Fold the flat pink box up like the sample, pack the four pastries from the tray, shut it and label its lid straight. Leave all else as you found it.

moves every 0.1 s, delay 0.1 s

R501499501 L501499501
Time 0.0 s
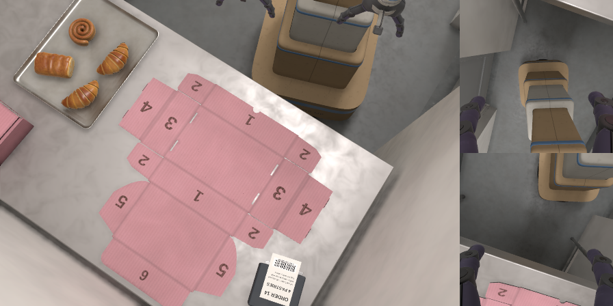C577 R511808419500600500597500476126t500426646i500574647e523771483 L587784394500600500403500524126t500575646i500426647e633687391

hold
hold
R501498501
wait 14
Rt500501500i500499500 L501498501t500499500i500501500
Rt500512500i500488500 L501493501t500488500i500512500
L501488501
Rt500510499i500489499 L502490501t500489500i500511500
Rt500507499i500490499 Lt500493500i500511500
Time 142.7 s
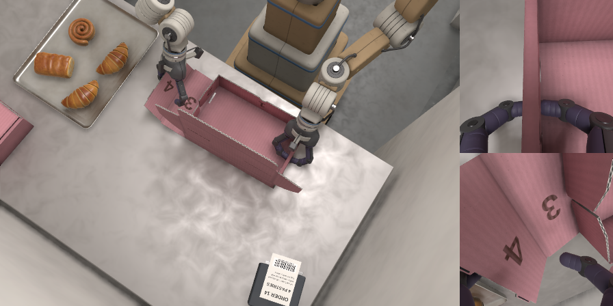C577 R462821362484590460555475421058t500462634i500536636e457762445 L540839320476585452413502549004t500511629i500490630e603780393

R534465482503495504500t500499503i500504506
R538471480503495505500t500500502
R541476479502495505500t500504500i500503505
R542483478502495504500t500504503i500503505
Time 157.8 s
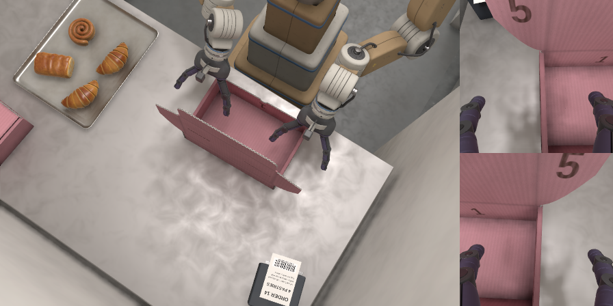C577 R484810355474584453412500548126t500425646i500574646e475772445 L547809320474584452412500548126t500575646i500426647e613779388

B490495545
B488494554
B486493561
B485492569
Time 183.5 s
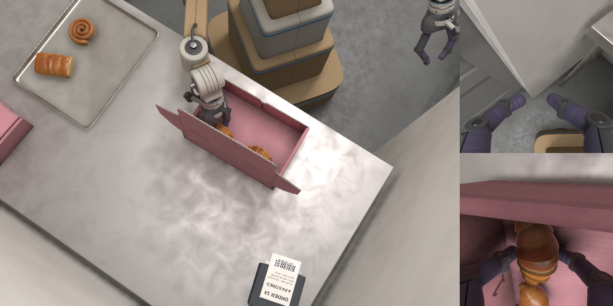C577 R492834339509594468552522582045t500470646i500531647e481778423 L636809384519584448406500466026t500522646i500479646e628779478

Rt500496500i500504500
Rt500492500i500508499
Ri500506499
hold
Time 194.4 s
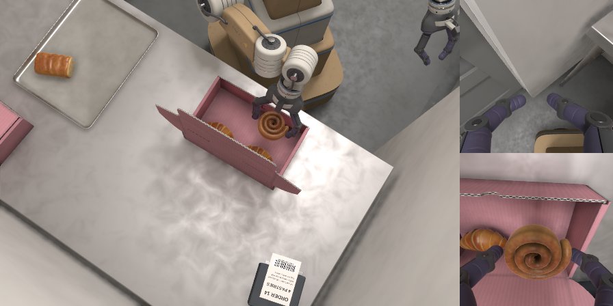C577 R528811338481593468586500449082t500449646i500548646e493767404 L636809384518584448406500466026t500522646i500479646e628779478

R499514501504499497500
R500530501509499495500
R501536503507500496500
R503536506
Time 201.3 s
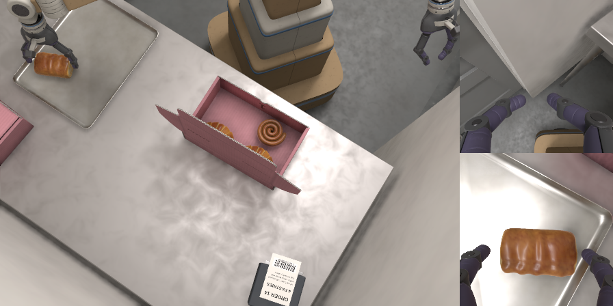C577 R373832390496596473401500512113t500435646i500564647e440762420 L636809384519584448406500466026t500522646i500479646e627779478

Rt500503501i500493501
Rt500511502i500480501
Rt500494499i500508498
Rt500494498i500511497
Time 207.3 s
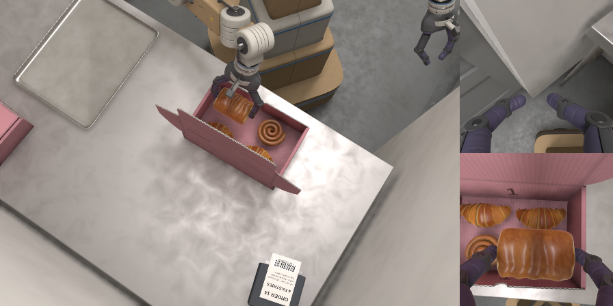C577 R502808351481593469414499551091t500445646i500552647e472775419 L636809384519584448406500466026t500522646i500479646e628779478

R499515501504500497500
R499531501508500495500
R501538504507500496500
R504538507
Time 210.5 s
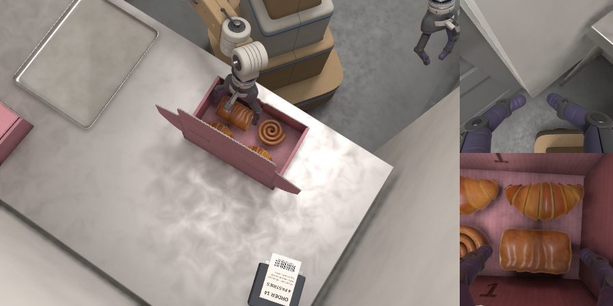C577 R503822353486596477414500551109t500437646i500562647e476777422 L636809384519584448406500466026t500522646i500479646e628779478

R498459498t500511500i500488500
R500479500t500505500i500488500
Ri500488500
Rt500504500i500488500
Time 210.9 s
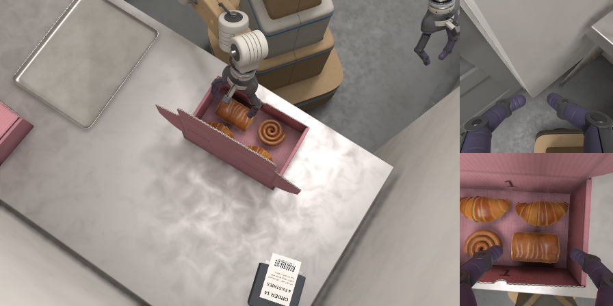C577 R502809351486596477414500551080t500450646i500547647e477776420 L636809384519584448406500466026t500522646i500479646e628779478

Rt500506500i500488500
Rt500509500i500488500
Rt500509500i500488500
Rt500511500i500488500
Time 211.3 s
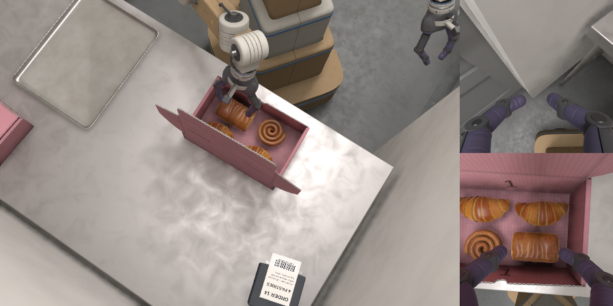C577 R502809351486596477414499551058t500458646i500532647e477776420 L636809384519584448406500466026t500522646i500479646e628779478

Rt500512500i500495500
Rt500512500i500495500
Ri500499500
Rt500501500i500493499
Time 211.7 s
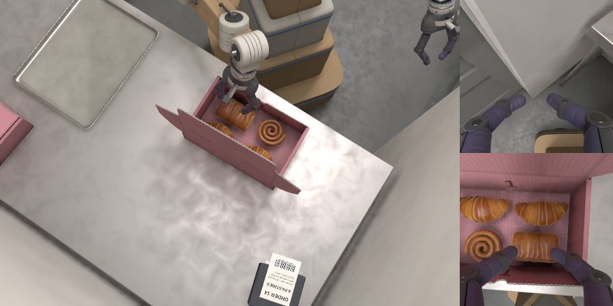C577 R502809351486596477414499551036t500472646i500524647e477776420 L636809384519584448406500466026t500522646i500479646e628779478

Rt500504500i500498500
R500497501i500495499 L500498501
R500492501i500501500e496492496 L500493501e496494497
R500485501t500502499i500496499e491482493 L500485501e493486495
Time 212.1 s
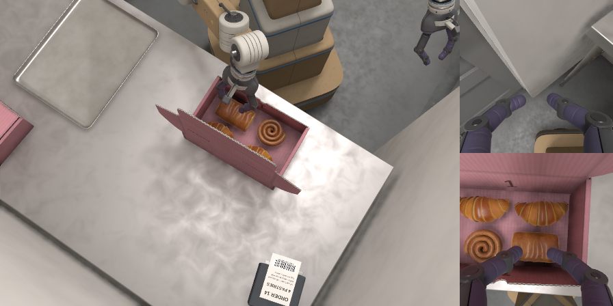C577 R502809351486596477414499551027t500476646i500520646e477775419 L636809384519584448406500466026t500522646i500479646e628778478

R499479501t500501500i500502500e491475492 L499478501e493480494
R499478501e493475493 L499478502e493479495
R500481501i500503501e495477494 L500481502e493481495
R500489501e497486495 L500490501e492489495
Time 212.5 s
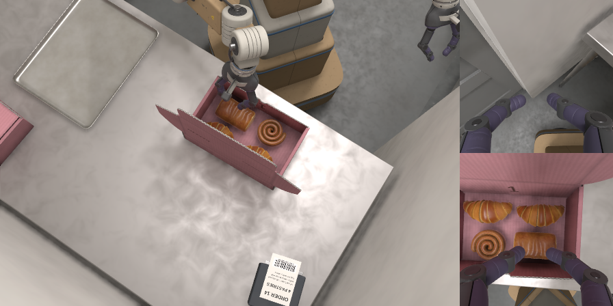C577 R502801351486596477414499551027t500478646i500521646e473765416 L636801384518584448406499466026t500522646i500479646e625770476

Re498494496 Le495496495
hold
hold
R501498502
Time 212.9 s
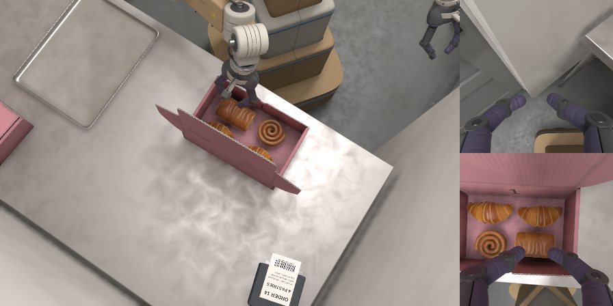C577 R502799351486596477414499551028t500478646i500522647e472764416 L636799384518584448406500466026t500522646i500479646e624769475

L500498502
B501501497
B502504488
B504507477
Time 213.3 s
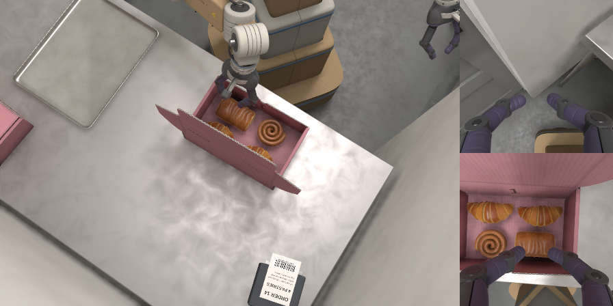C577 R502799352486596477414499551028t500478646i500522647e472764416 L635799383518584448406500466026t500522646i500479646e625769474

B506510466
B508513456
B510516447
B512518439
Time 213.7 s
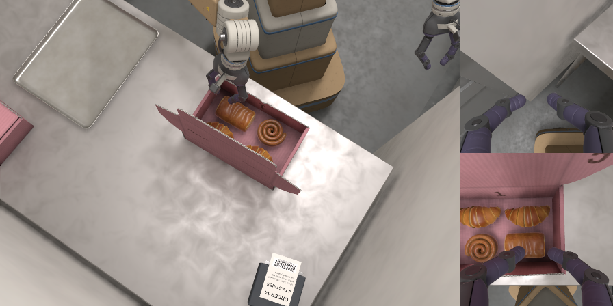C577 R494799356483596479420499560028t500478646i500522647e472764425 L630799373512584447403500477026t500522646i500479646e630769463

B514521430
B514522426
B515522423
B515523421
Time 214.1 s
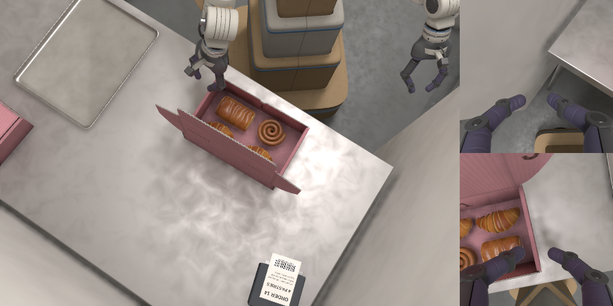C577 R479799369479596483437499578028t500478646i500522647e473764439 L615799353499584445400500500026t500522646i500479646e636769442

B516523419
B516523421
B515522426
B513521430
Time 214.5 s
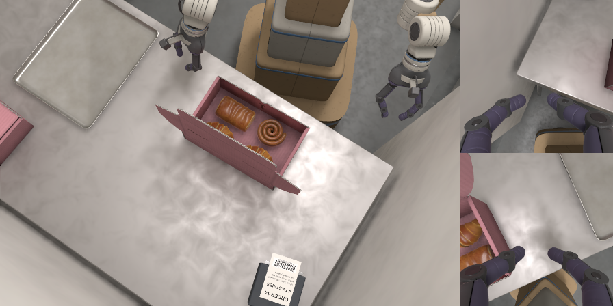C577 R468799382476596488454499589028t500478646i500522647e478764454 L598799338488584447402500521026t500522646i500479646e637769419

B512519436
B511517442
B510515450
B507511461
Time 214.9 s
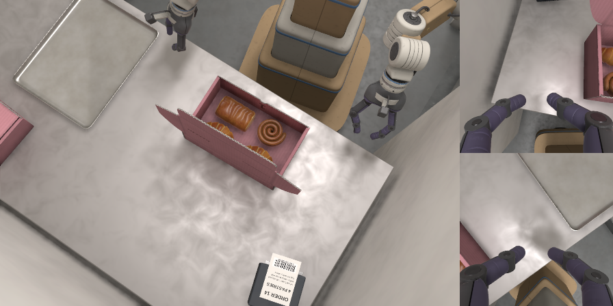C577 R462799396474596493472499596028t500478646i500522647e484764464 L581799329478584450408500539026t500522646i500479646e635769402

B505509470
B503505482
hold
hold
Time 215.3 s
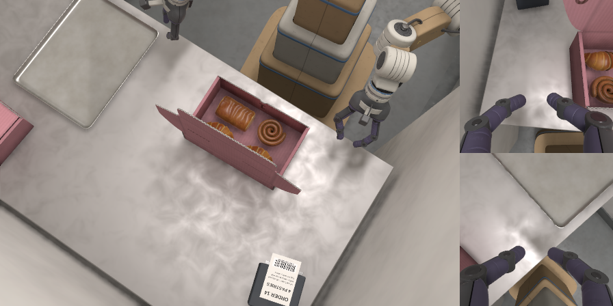C577 R459799402473596495479499598028t500478646i500522647e486764468 L574799326475584452411500546026t500522646i500479646e633769396

B500500500
R501498499500499500500
R500496494500494501500
R498492485500486503500
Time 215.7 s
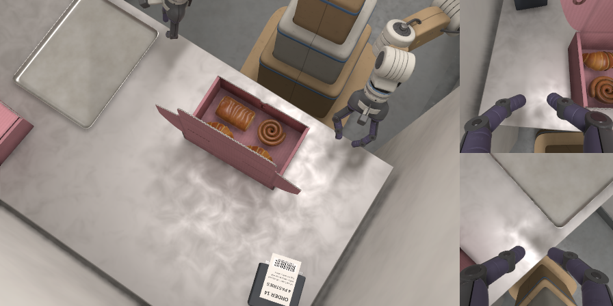C577 R459799401473596495478499597028t500478646i500522647e486764467 L573799326475584451411500546026t500522646i500479646e633769396

R497487474501476505500
R497481464501468507500
R499476455501460510500
R501471449502453513500
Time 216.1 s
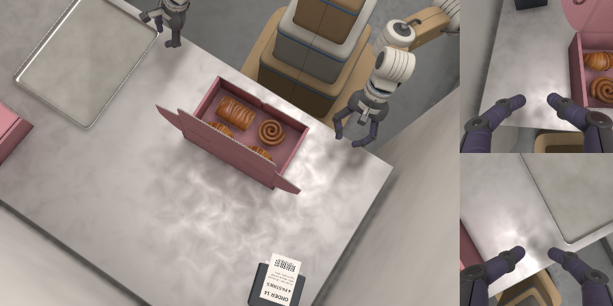C577 R457793388470594485442494582028t500478646i500522647e488762458 L573799326475584451411500546026t500522646i500479646e633769396

R504466443502448516500
R509461441502445519500
R515457439502443522500
R520455441501444524500
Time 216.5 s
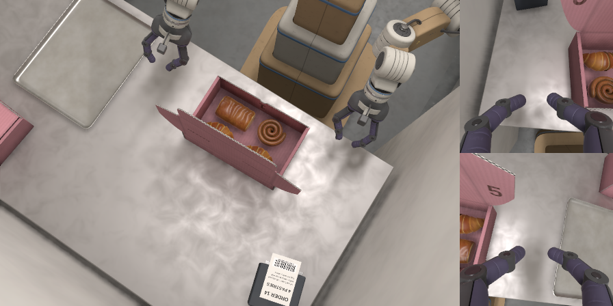C577 R460779363467587464406472519028t500478646i500522647e491756443 L573799326475584451411500546026t500522646i500479646e633769396

R524455445500447524500
R526457453500452524500
R526460460499458523500
R523468470498467519500e508486483
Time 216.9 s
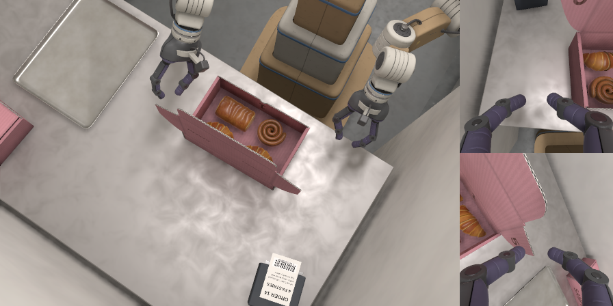C577 R470761340473577442433442454028t500478646i500522647e495747431 L573799326475584451411500546026t500522646i500479646e633769396

R519475479498475514500
R513483488498484509500
R506492496498493504500
R502497500499498501500
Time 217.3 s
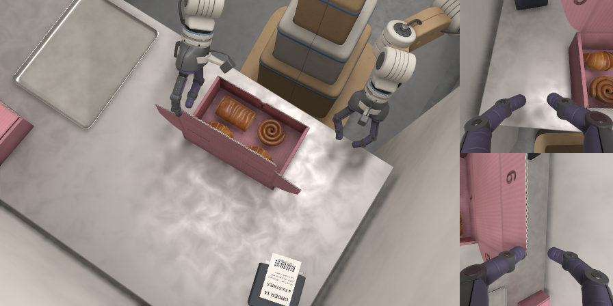C577 R477752331480571433462431438028t500478646i500522647e497745428 L574799326474584451411500546026t500522646i500479646e633769396

hold
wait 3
R500499502
R500498503
R500498503
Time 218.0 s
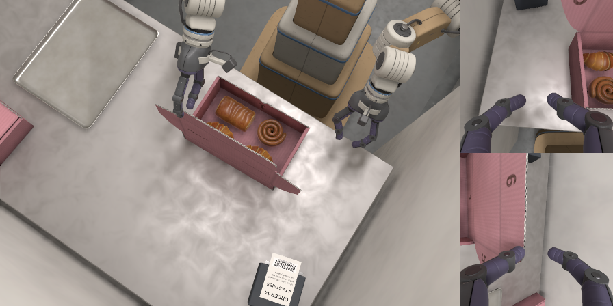C577 R477752331480571432463431438028t500478646i500522647e497745428 L573799326474584452411500546026t500522646i500479646e633769396

hold
hold
L490501500496513493500
L480504498492526487500
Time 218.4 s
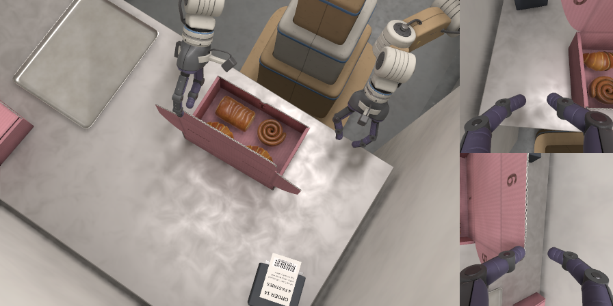C577 R477752331480571432463431438028t500478646i500522647e497745428 L572800325474584452415504552026t500522646i500479646e632769396

L475505497490531484500
L474504497490532484500
L475504497491532484500
L475505497491532484500
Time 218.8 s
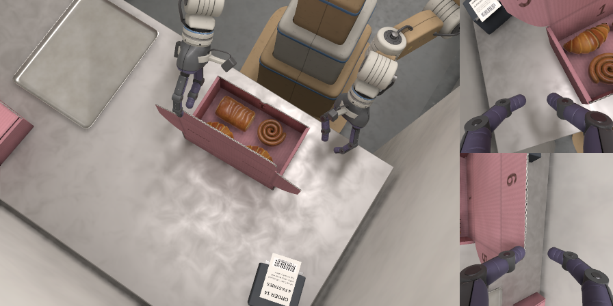C577 R477752331480571432463431438028t500478646i500522647e497745428 L561803323472584452451530582026t500522646i500479646e627767394

L475505497491531485500
L476504497491531485500
L475504497490532485500
L475504497490532485500
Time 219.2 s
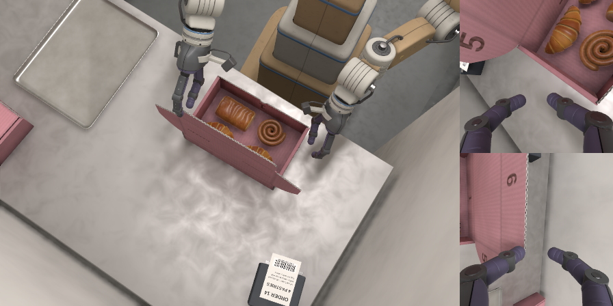C577 R477752331480571432463431438028t500478646i500522647e497745428 L550806322471584454501548588026t500522646i500479646e622764388

L476504497491531485500
L477504498492529485500
L487502499495518491500
hold
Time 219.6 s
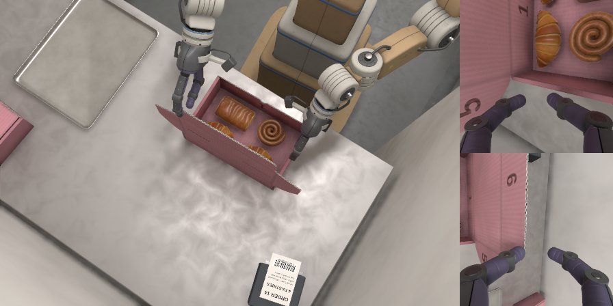C577 R477752331480571432463431438028t500478646i500522647e497745428 L541808320470585456543553573026t500522646i500479646e617759382

L501498501
hold
R501501501t500504500i500496500 L500500500
R500513501t500507498i500489496 L499511498
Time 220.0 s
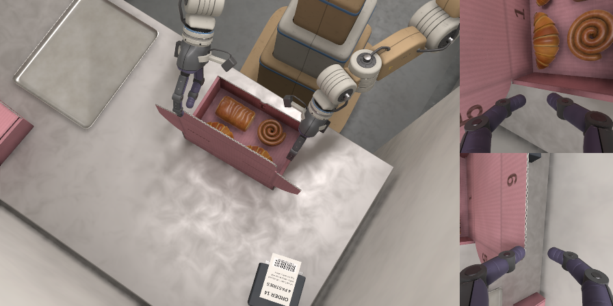C577 R477752331480571432463431438027t500479646i500522647e497745428 L541808320470585456544553573026t500522646i500479646e617759382

R500525502500500501500t500504500i500495500 L498521497
R500525502t500503501i500496501 L499520498
R500518501t500502501i500499502 L500511500
R500509501499500500500t500504500i500496500 L501504501
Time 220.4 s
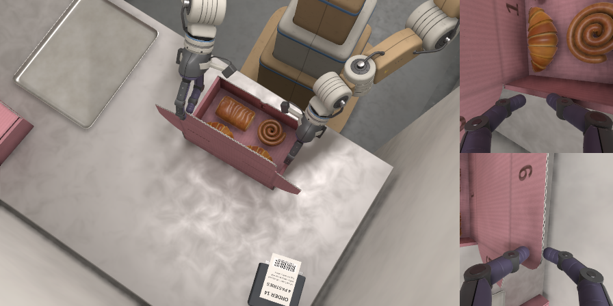C577 R477762331479571432463430438015t500484646i500515647e496748432 L540815319470585456543553573023t500519645i500479646e615758382

R500503500t500505500i500494500
R500500498498500501500t500505500 Lt500505502
R500499499497500502500t500504500i500495500 Lt500506502
R502501504494500504500t500506498i500490496
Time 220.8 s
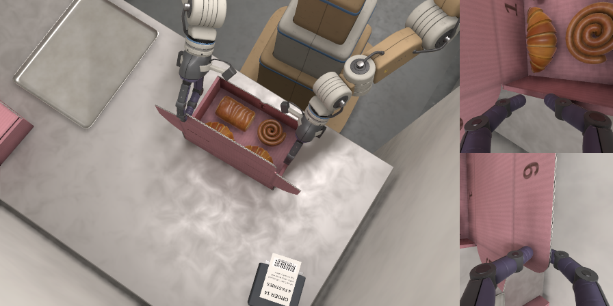C577 R476763331478569431464428440007t500488646i500512648e494749433 L540816319470585456543553573022t500518645i500479646e614758382

R504504507492500505500t500516491i500474485 Lt500507502
R503508505490500505500t500526484i500461472 Lt500508503
R501511501489500506500t500526483i500459470
R501515501489500507500t500524486 Lt500509503
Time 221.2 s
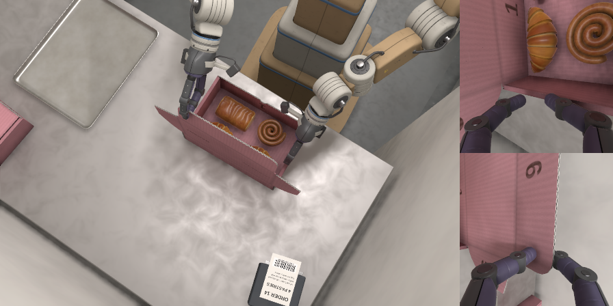C577 R477765332473557422470418451000t500493643i500510646e489754442 L540815319470585456543553573023t500519645i500479646e614758382

R502520502488500508500t500522487i500459470 Lt500509503
R503525504487500508500t500518490i500458470 Lt500510503
R503529505487499508500t500515492i500457469
R503532505488500509500t500515490i500458471 L502503501t500510503
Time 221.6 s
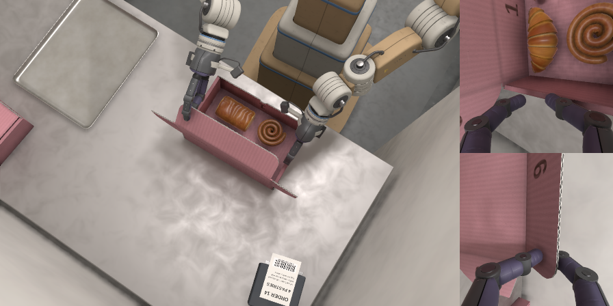C577 R478772333469537413479408468000t500499641i500511646e484756450 L540815319470585456543553573023t500519645i500479646e614758381

R501530503488500509500 Lt500511503
R500528501487500509500t500519487i500460472
R499527500487501509500 Lt500512503
R499525499488501508500
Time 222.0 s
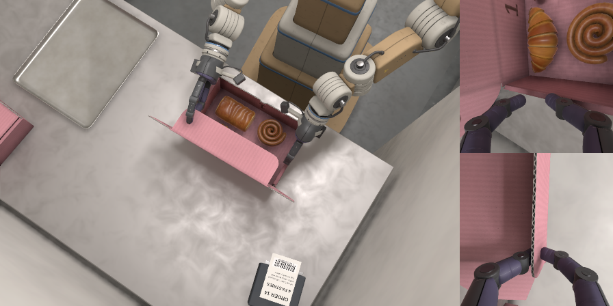C577 R477781332465514407492401488000t500496643i500511646e491760451 L540815319469585456543553573024t500519645i500479646e614758381

R499523499490500507500 Lt500513503
R500520500496500504500
R501518502 Lt500513503
R501516503 Lt500513503
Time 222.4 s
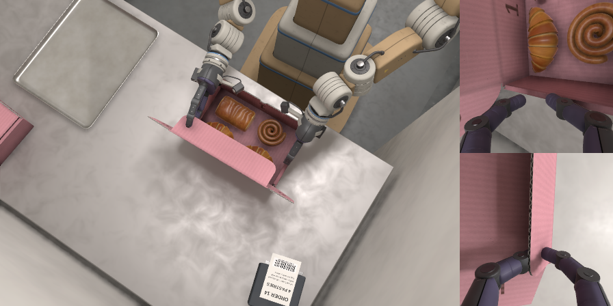C577 R477784331464499407501400501001t500496643i500514646e499760446 L540815319469584456543553573024t500520645i500479646e614758381

R502513504t500520486i500456471 Lt500514503
R504503509508500495500
R508493515513500492500i500456471
R512486521516500491500t500511492i500466481 Lt500514503
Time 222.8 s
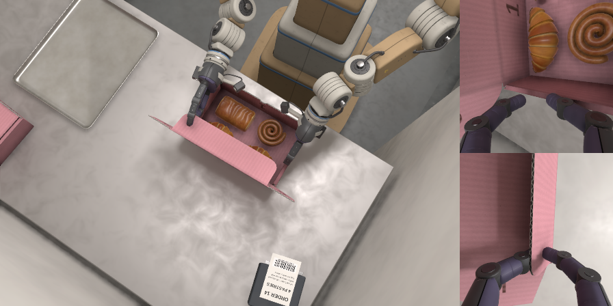C577 R478783334464507407496400494000t500497643i500514646e494761451 L540815319469584456543553573025t500521645i500479646e614758381

R514481523517500490500t500495499i500488494e474499522
R514477524517500490500t500484503i500506500
R514474523515499492500t500483503i500511501 L503502502
R515472525511499494500t500486503i500515503 L504494502
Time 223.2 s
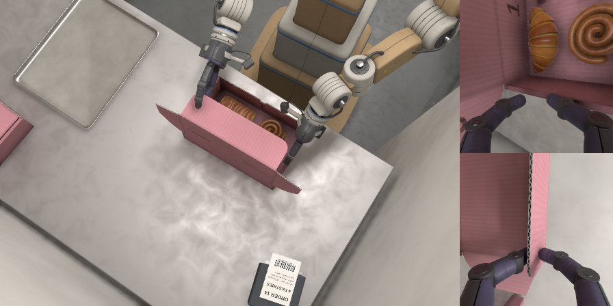C577 R485773345467534412482406470020t500480646i500517646e485761459 L540815319470585456543553573027t500523646i500479646e614758381

R513474527509501494500i500509502 L506485501501499500500
R498490531510505491500 L514477490503494502500
R482505533513510488500t500502500i500498500 L523471476505489503500t500496500
R470514527515512486500t500506499i500492498 L527471469506486504500t500490498
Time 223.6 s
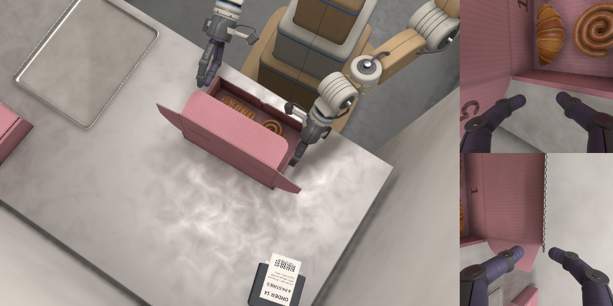C577 R483771356466550420469414460030t500477646i500523647e483761463 L545807314471586458536551578037t500533648i500479646e616758380

R464517518517513485500t500502499i500498499 L525472468506486504500t500489498
R459520508519513485500 L516471466505488503500
R457521497519512484500i500503501 L505471463504490502500
R458521488518510485500t500499501 L491474462
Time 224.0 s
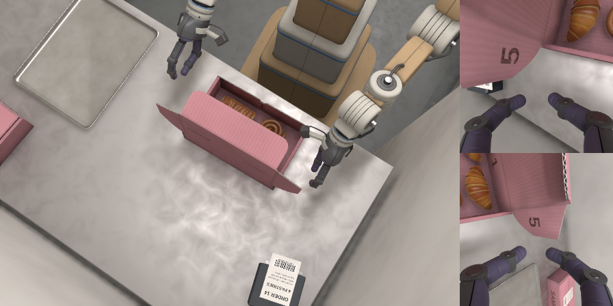C577 R466780360468575442444436448025t500479645i500520646e497764455 L552795299474588460519546587027t500522646i500479646e612751373

R461518481516509487500 L481477466500498500500
R468512471511507491500 L485484481
R477505466506504496500 L496493496
R488499476
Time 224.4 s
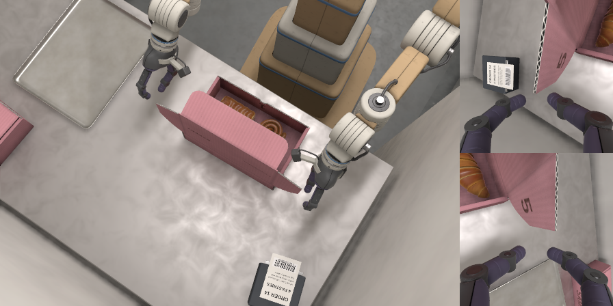C577 R452788349476588459430455444027t500478646i500521647e494750434 L546789289475588460517545588026t500522646i500479646e605739365

R497496492
hold
hold
R499498501500500500500
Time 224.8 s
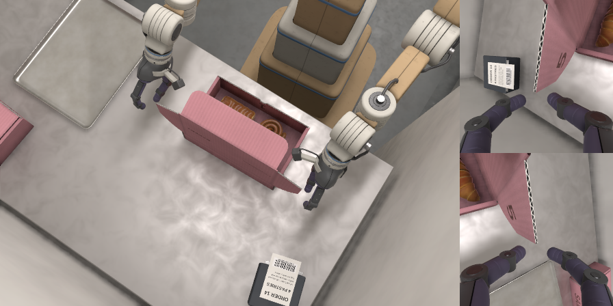C577 R451788347475588460430455444027t500478646i500521647e493748432 L546789289475588459517545587026t500522646i500479646e605739366

hold
L501498502
L501498503
hold
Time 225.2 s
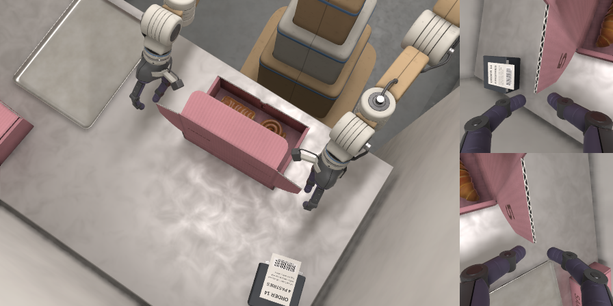C577 R451788346476588460430455444027t500478646i500521647e493747432 L546789289475588459517545587026t500522646i500479646e605739366

hold
L502498502
hold
R507499499499500501500t500504499i500495499 L497499506t500496499i500503499
R519500494498500501500t500511496i500485495 L488500515499499501500t500487495i500516494
R521500493497500501500t500505499i500493498 L487500517498499501500t500495499i500505499
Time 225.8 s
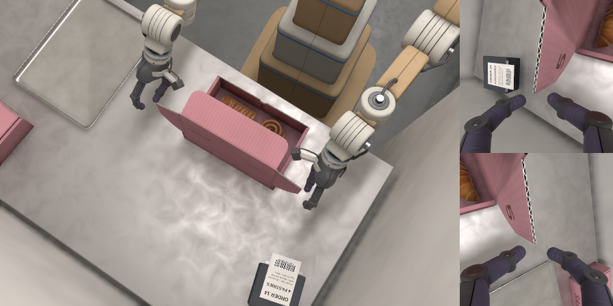C577 R453788346475588459430454445022t500480646i500519646e495748432 L544789290475588459517546587023t500520646i500481646e604740367

R512499497t500510497i500485495e501500500 L494499510t500488496i500517494
R504499501t500497502i500504503e495498500 Lt500504503i500494504
R504499500t500501502i500501503e496496498 L498498503t500500502i500498503
R509500497t500502499i500497499e500496495 L493499506t500499500i500502500
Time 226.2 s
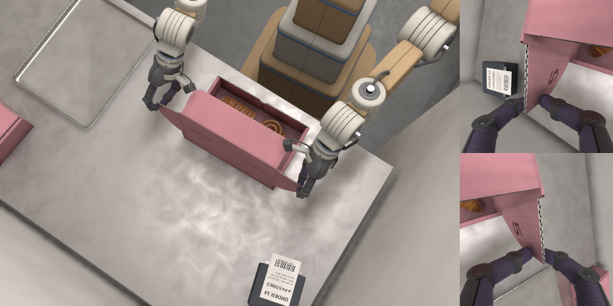C577 R457788344474587457431453446008t500487645i500511645e495749433 L541790294475587458516547587008t500513645i500488645e603741369

R509499496t500517493i500476488 L493499507t500483492i500524488
Rt500526485i500463475 Lt500474485i500537476
R504498503498503498500t500502500i500496499 L502499505500495503500t500500501i500501501
R507499508495510496500t500511495i500481490 L505500510501489507500t500491497i500516493
